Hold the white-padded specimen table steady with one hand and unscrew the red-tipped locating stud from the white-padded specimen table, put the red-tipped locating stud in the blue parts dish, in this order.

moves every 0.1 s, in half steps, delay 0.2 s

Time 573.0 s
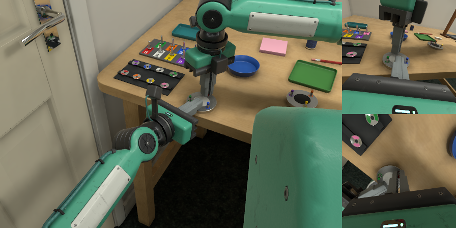C543 R522632411500600501586499551005e612579387 L515631401564514576576500435000e439630277

R502500498498594500509
R500500500500614500500
R500498500500614500500
R500498500500614500500
R500498500500614500500
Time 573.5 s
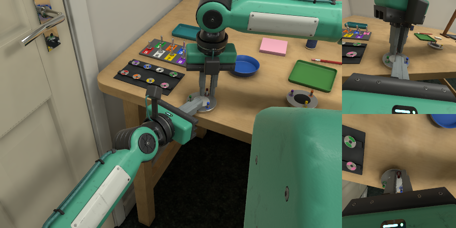C543 R522633411500600500598500480014e612578387 L515631401564514576576500435000e439630277

R500498498500614498500
R500498498500614498500
R500500500500614500500
R500500500500614500500
R500498498500614500500e502504500
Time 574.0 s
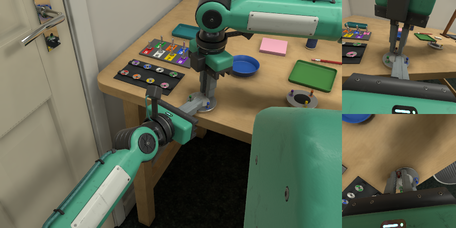C543 R522632411500600501532500405014e611577387 L515631401564514576576500435000e439630277

R500498498500614500500
R500500500500614500500
R500500500500614500500
R500498500500614500500
R500498498500614500500
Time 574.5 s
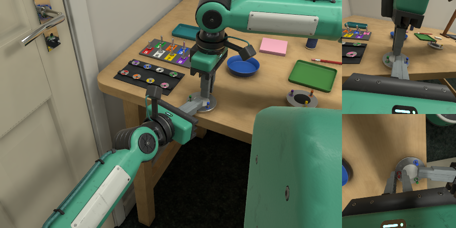C543 R522632411500600501435501424014e611577387 L515631401564514576576500435000e439630277

R500500498500614500500
R500500498500614500500
R500500500500614500500
R500498500500614500500
R500498498500614500500
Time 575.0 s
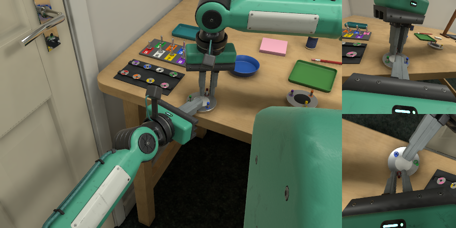C543 R522632411501600501402501518014e611575386 L515631401564514576576500435000e439630277

R500498498500600500486
R500500498500522500500
R500500500500438502500
R502500500500394502500
R502500500500386500500
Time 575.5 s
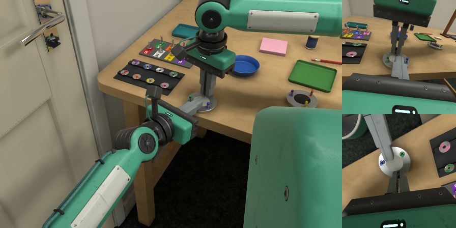C543 R522632411500600500417500555005e611574386 L515631401564514576576500435000e439630277

R502500500500384500500
R500500500500386500500
R500500500500386500500
R500500500500386500500
R500500500500386502500
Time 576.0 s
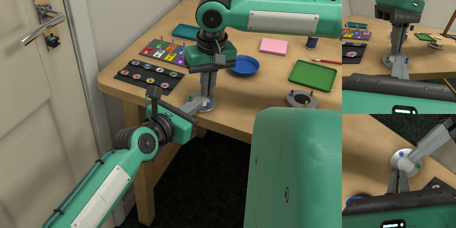C543 R522632411501600500410500456005e611576387 L515631401564514576576500435000e439630277

R500500500502386502500
R500500500502386500500
R500500500500386500500
R500500500500386500500
R500500498500386502500
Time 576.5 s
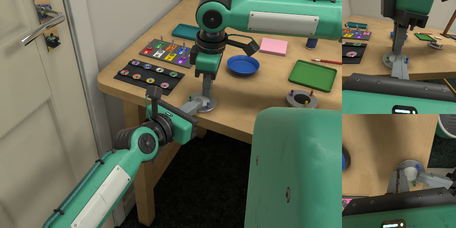C543 R522632411501600500493500400005e611577387 L515631401564514576576500435000e439630277

R500500498500386502500
R500500498500386500500
R500500498500386500500
R500500498500386500500
R500500498500386502500
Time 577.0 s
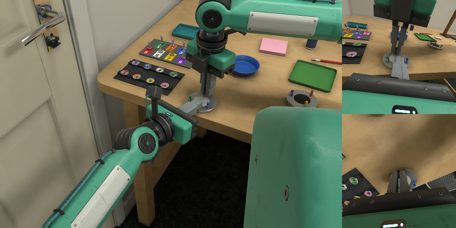C543 R522632412501600500582500443005e611578387 L515631401564514576576500435000e439630277

R500500498500386502500
R500500498500386500500
R500500498500392500500
R500500498500432500500
R502500498500474500500
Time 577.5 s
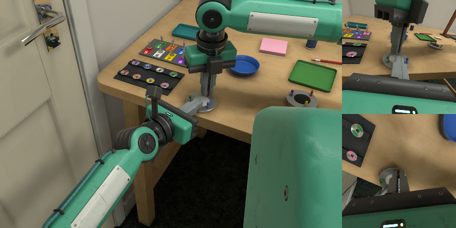C543 R522632412500600501591499541005e612579387 L515631401564514576576500435000e439630277

hold
hold
R500498498500500500500
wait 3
R502500498498548500510
R502500498498594500509
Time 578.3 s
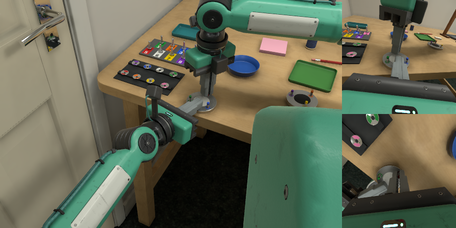C543 R522632412500600501586500552005e612579387 L515631401564514576576500435000e439630277

R500500498498614500500
R500498500500614500500
R500498500500614498500
R500498500500614498500
R500500500500614500500
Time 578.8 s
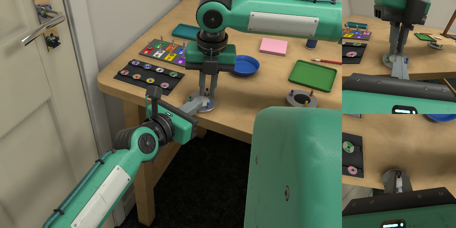C543 R522632411500600500595500470014e612578387 L515631401564514576576500435000e439630277

R500500498500614500500
R500498498500614500500
R500498500500614500500
R500498500500614500500
R500498498500614500500
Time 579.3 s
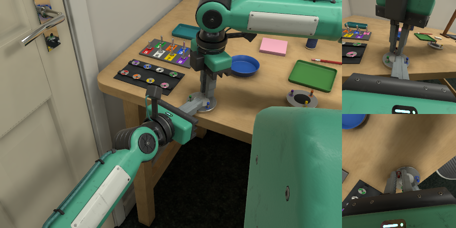C543 R522632411500600501522500402014e612576386 L515631401564514576576500435000e439630277

R500500498500614500500
R502500498498614500500e498504502
R500498500498614500500
R500498500500614500500
R500500498500614500500
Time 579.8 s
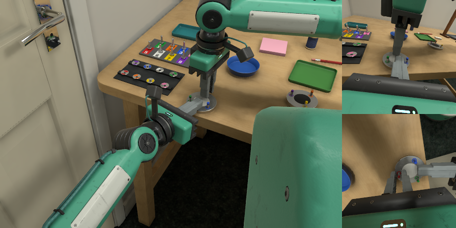C543 R522632411500600500427500432014e611576386 L515631401564514576576500435000e439630277

R500500498500614500500
R500498500500614500500
R500498500500614500500
R500498498500614500500
R500498498500600500486
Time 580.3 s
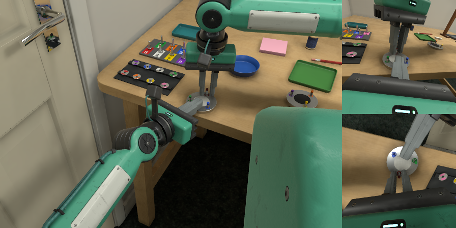C543 R522632411500600500402500519014e611574386 L515631401564514576576500435000e439630277

R500500500500522500500
R500500500500438500500
R500500500500394500500
R500500500500384500500
R500500500500384500500
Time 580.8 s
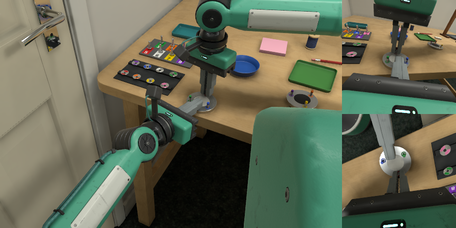C543 R522632411500600500412500547005e611574386 L515631401564514576576500435000e439630277

R500500500500386500500
R500500500500386502500
R500500500500386502500
R500500500500386500500
R500500500502386500500
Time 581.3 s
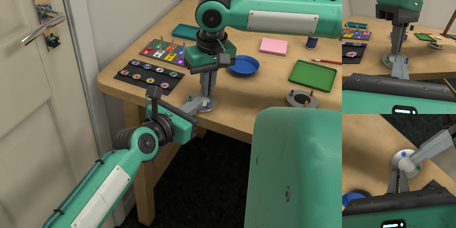C543 R522632411500600500416500446005e611576386 L515631401564514576576500435000e439630277

R500500500502386502500
R500500500500386502500
R500500500500386500500
R500500498500386500500
R500500498502386500500
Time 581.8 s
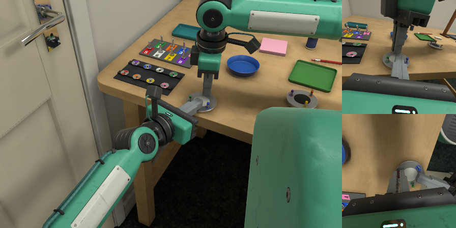C543 R522632411500600500503500400005e611577387 L515631401564514576576500435000e439630277

R500500498500386500500
R500500498500386500500
R500500498500386502500
R500500500500386502500
R500500500500386500500
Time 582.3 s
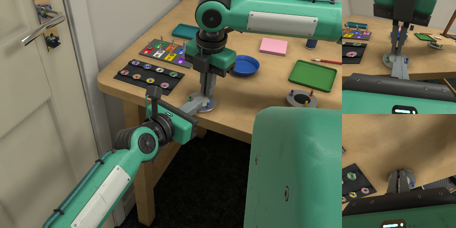C543 R522632411501600500588500452005e612578387 L515631401564514576576500435000e439630277

R500500500500386500500
R500500498500394500500
R500496498500432500500
R500494498500474500500
hold
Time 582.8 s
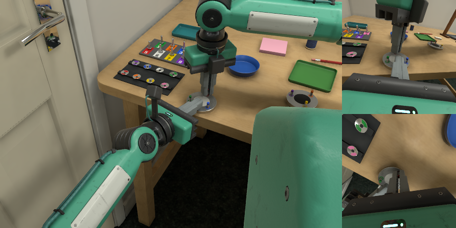C543 R522632411501600500588499547005e611579387 L515631401564514576576500435000e439630277

hold
R500498500
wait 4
R500500500
hold
hold
hold
R502478498 L498506500
R506456503500502500500 L496492497
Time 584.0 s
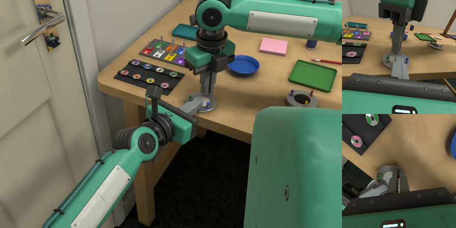C543 R522631412501600500586499551005e611579387 L515631401564514576576500435000e439630277

R521436520500512500500 L490478486
R539430540500526500500 L483462472
R558446558500532500500 L475460451
R570474572502534500500 L465466437500500502500e430448462
R574496581502534500500 L456474429
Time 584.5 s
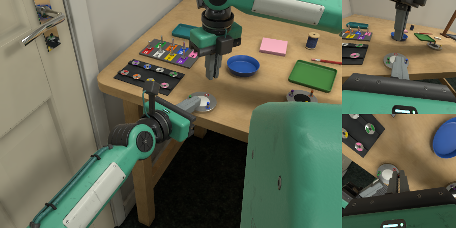C543 R527619418500600500592500540005e615574384 L512626398563517575577500436000e430621274

R574504581500532500500 L457480427
R564510569500528500500 L463488434
R553514555502522500500 L471490446e461486460
R538518538502516500500 L479494459
R522518522502512500500 L487496471
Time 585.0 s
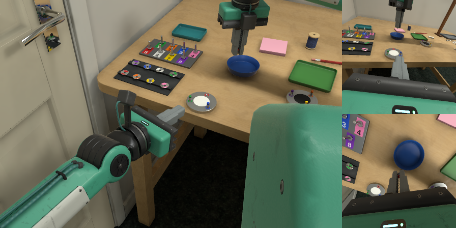C543 R545619438500600499599501513005e619568379 L501621381563517576577500436000e414611262

R510512510 L495498483
hold
hold
hold
hold
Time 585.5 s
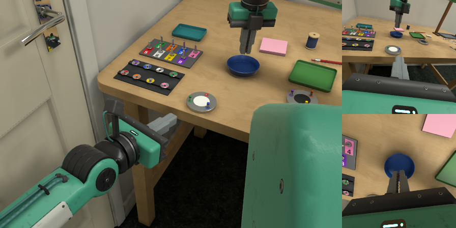C543 R550622442499600500600501506005e619567378 L499620376563517575577500436000e411610259

hold
R499498496
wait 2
R501498496
hold
R501500496
R503512496
R503528494
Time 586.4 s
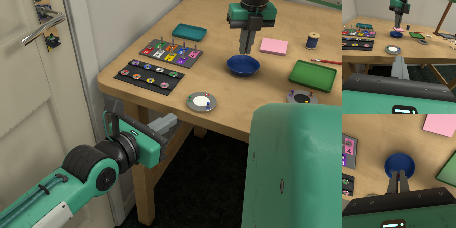C543 R549622442499600500600501506005e619567378 L499620376563517575577500436000e411611259

R503540496500502500500
R503542496
R502532498
R500520498
R501508496
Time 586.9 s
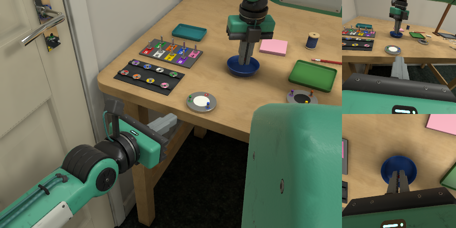C543 R550631442500600500600500505005e619568378 L499620376563517575577500436000e411611259

hold
hold
hold
R500498498500500500515
hold
hold
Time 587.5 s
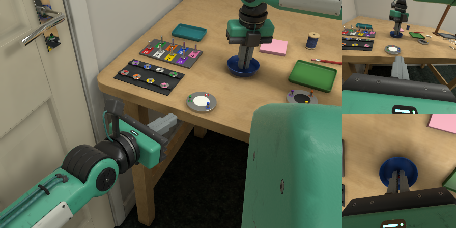C543 R550633442500600500600500505007e619568378 L499620376563517575576500436000e411611259

hold
R500494498
R500476498
R497456493
R482440476
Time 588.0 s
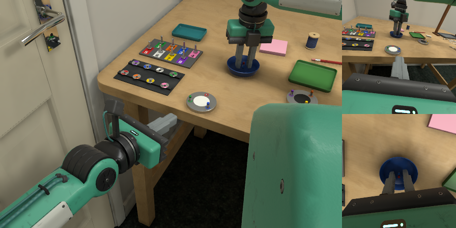C543 R550632442500600500600500505020e619568378 L499620376563517575577500436000e411611259

R465434457500502500540
R451450438500504498540
R441474426500504498540
R435492423500504500540
R433500422498506500524
